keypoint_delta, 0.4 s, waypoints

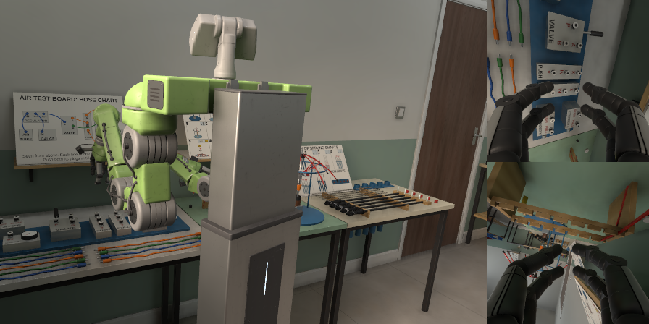R -112 463 1657, 76 49 42, -58 23 78, 13, tips 18 -14 147, 18 14 147, -18 14 146, -18 -14 146. L -499 394 1342, -21 93 31, -53 -37 76, 40, tips 18 28 147, 18 -28 146, -18 -28 147, -18 28 146. Base. Camera 639, 2 22 98, 100 -7 0

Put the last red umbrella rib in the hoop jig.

R429520549478541486479526499t500500500i500500500m500500500r500500500 L500500500500500500500500500t500500500i500500500m500500500r500500500 B500500500
